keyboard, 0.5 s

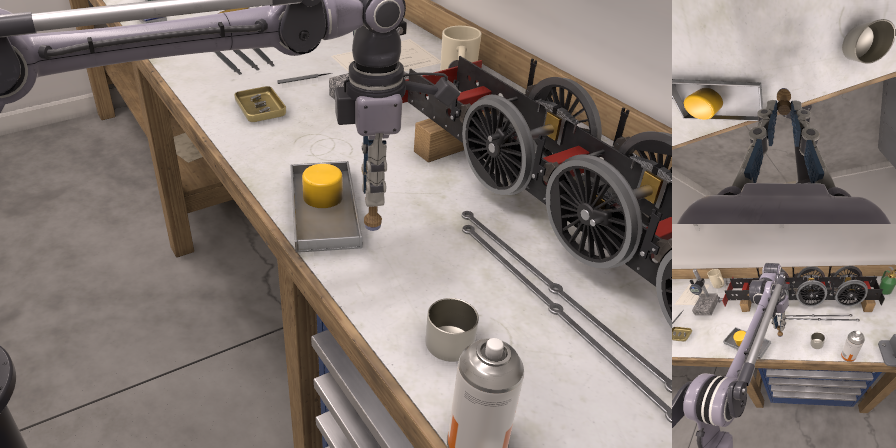R 41 505 735, 0 100 0, 10 0 -99, 18. Camera 654, -1 61 79, 100 2 0

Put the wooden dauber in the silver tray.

> a56 f33 w86 x8
